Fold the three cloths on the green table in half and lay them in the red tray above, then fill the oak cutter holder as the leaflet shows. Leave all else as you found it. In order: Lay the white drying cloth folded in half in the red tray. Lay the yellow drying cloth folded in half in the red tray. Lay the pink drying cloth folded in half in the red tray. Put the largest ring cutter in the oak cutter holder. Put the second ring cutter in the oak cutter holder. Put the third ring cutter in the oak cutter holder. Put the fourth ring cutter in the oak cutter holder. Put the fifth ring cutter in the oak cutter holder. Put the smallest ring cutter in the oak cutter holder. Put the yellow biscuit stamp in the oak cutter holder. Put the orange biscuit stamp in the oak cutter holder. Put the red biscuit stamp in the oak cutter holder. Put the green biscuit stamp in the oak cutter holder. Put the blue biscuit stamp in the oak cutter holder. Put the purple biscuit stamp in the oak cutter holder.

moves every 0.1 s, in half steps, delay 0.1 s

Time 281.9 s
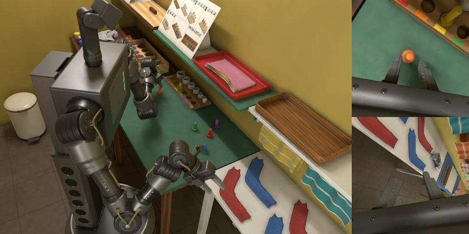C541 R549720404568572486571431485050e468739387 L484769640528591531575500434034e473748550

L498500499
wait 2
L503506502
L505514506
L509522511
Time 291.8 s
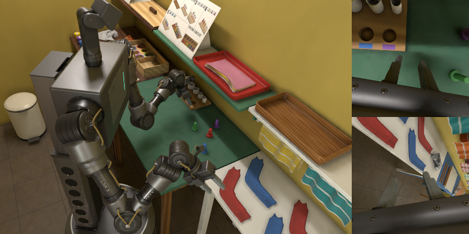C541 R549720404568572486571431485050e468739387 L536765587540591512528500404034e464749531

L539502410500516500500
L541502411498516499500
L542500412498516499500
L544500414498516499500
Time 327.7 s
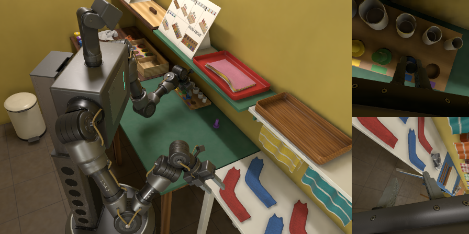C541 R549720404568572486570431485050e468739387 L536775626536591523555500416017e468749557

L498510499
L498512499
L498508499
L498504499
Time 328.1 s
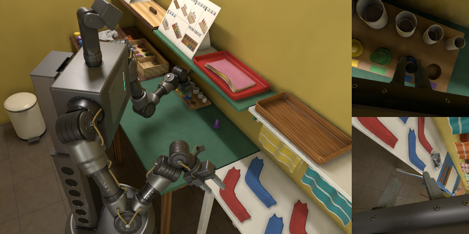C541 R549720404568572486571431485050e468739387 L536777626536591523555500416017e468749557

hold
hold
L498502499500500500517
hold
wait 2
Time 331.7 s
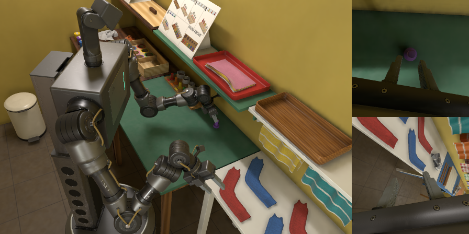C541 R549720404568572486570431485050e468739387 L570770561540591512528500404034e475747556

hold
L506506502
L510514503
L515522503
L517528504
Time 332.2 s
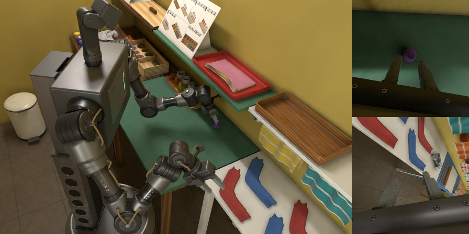C541 R549720404568572486570431485050e468739387 L571771561540591512528500404034e475746556

L518530506
L518530506
L514524505
L510516503
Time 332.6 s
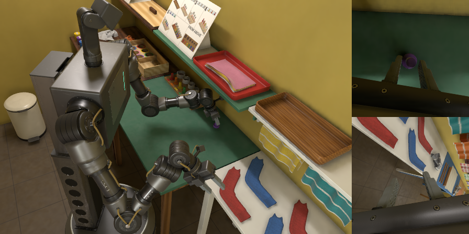C541 R549720404568572486570431485050e468739387 L574777562540591512528500404034e477746557

hold
hold
hold
L499500502500500500497
hold
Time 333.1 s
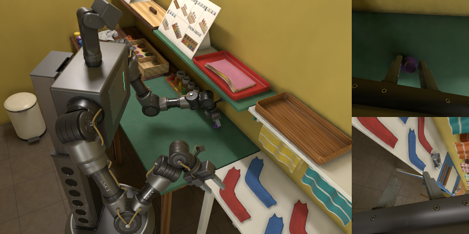C541 R549720404568572486570431485050e468739387 L576779563540591512528500404034e478745558

L500500500
L500500500500500500497
hold
L500500500500500500497
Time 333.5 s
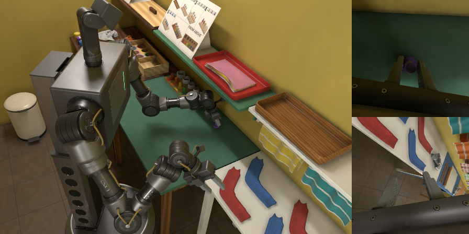C541 R549720404568572486570431485050e468739387 L576779563540591512528500404028e477745558

hold
L500500500500500500497
L500498500
L500498500500500500497
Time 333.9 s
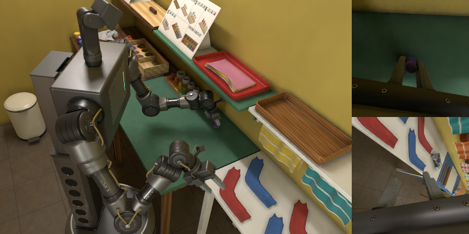C541 R549720404568572486570431485050e468739387 L576779563540591512528500404022e478745558

hold
L500500500500500500497
hold
L498500499500500500497
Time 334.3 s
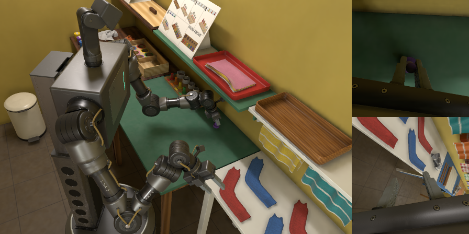C541 R549720404568572486570431485050e468739387 L576779563540591512528500404017e478745558

hold
L500500500500500500497
hold
L500500500500500500497
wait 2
L495484504
L489468509500498500500
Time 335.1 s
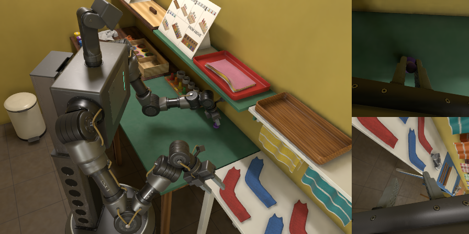C541 R549720404568572486570431485050e468739387 L576779563540591512528500404017e477745558

L477458525500494500500
L465460542500492500500
L457470558500490500500
L453480562500490500500
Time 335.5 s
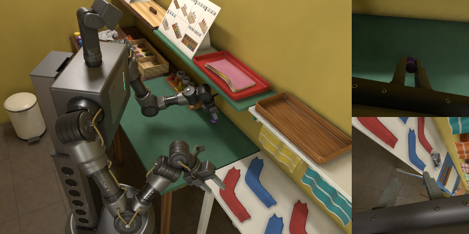C541 R549720404568572486570431485050e468739387 L570771569540591513532500405017e476746558

L454486565500490500500
L454492565502492501500
L453496567502490501500
L454500568500490500500
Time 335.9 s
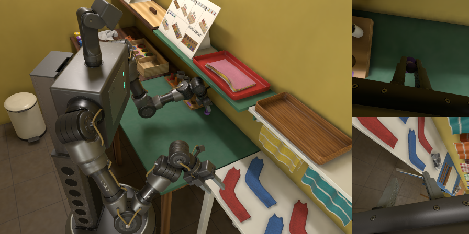C541 R549720404568572486570431485050e468739387 L561769582539591516538500407017e470748557

L454500568500490500500
L457500568500490500500
L456498569502488501500
L456500569502488501500
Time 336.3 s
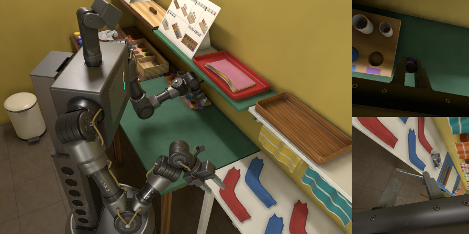C541 R549720404568572486570431485050e468739387 L552769596538591518544499410017e467749556

L460500567502490501500
L464500558500492500500
L472498546500492500500
L481498533
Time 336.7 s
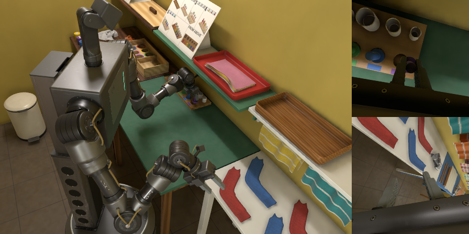C541 R549720404568572486570431485050e468739387 L544769610536591521551499414017e466749556

L489500519
hold
L500500500
hold
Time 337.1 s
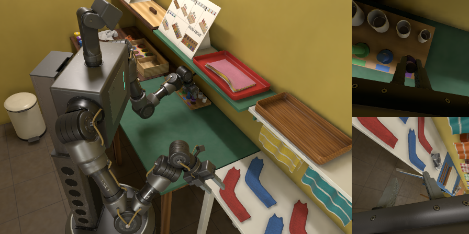C541 R549720404568572486570431485050e468739387 L543769612536591521552500414017e467749556

hold
L500508500500498500500
L501516498
L500520497
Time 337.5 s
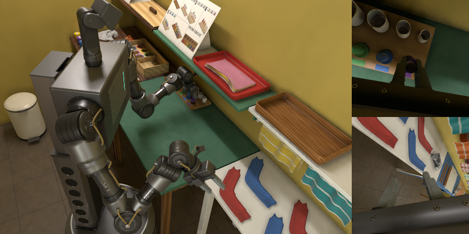C541 R549720404568572486570431485050e468739387 L543770612536591522552500415017e466749557

L498518499
L500516500
L500514500
L500512500
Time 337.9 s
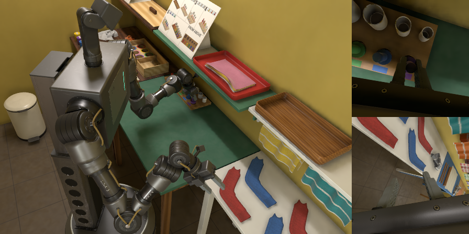C541 R549720404568572486570431485050e468739387 L543774612536591522552500415017e464750556

L500508500
L500504500
hold
hold
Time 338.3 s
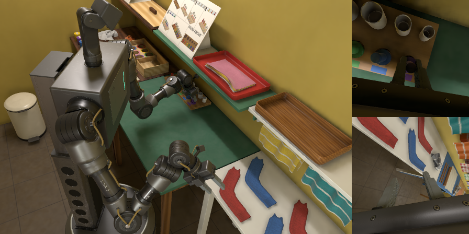C541 R549720404568572486570431485050e468739387 L543775612536591522552500415017e464750556

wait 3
L498504499
L498508499
L498510499
L500508500
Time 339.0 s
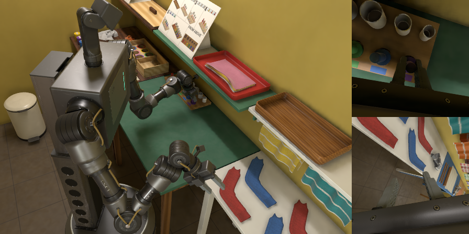C541 R549720404568572486571431485050e468739387 L543776612536591522552500415017e464750556

hold
hold
hold
L498502499500500500517
hold
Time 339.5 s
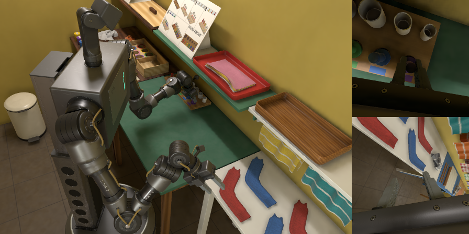C541 R549720404568572486570431485050e468739387 L543777612536591522552500415017e463750556

hold
hold
hold
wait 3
L499482502
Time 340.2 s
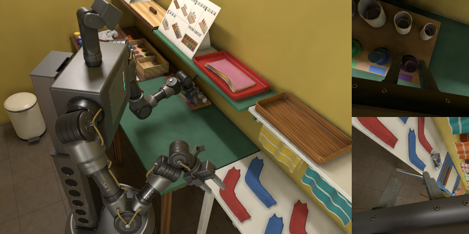C541 R549720404568572486570431485050e468739387 L543777612536591522552500415034e463750556

L496464499500500500503
L484450491
L468448482500498500517e499502480
L449458476500494500500e480508473
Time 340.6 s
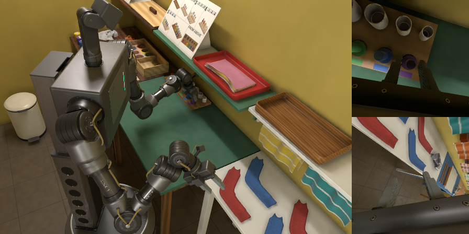C541 R549720404568572486571431485050e468739387 L541771611536591522552500415036e464750555

L435474471500488500516e459510471
L427486468500486500500
L427488468500486500519
L427490468499486502500
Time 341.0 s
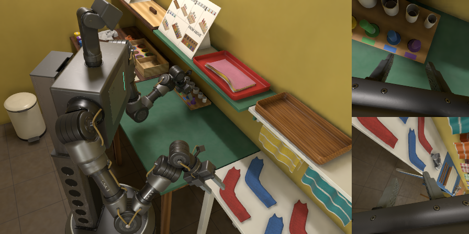C541 R549720404568572486570431485050e468739387 L527764605535590525559500419073e454752548

L429490469499486502521
L432492471500486500500
L437494475500488500512
L449496479499490502500
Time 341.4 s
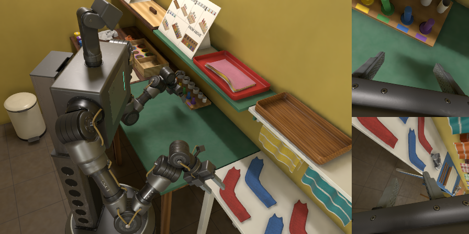C541 R549720404568572486571431485050e468739387 L515762600532590528566500425101e444753544

L464498485499492502500
L483500493
L494500498500498500500
hold
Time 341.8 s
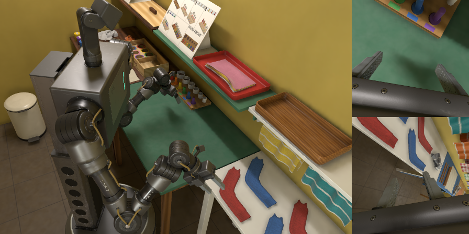C541 R549720404568572486570431485050e468739387 L507762597530591529570500428110e438752541

hold
hold
hold
hold
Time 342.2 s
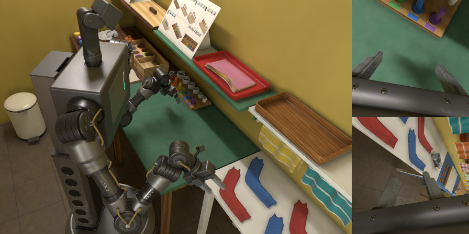C541 R549720404568572486570431485050e468739387 L507762597530591529570500429110e437752541

hold
hold
hold
hold
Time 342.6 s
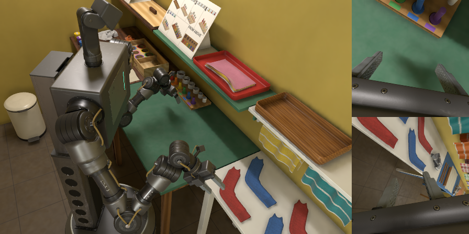C541 R549720404568572486570431485050e468739387 L507762597530591529570500429110e437752541

done
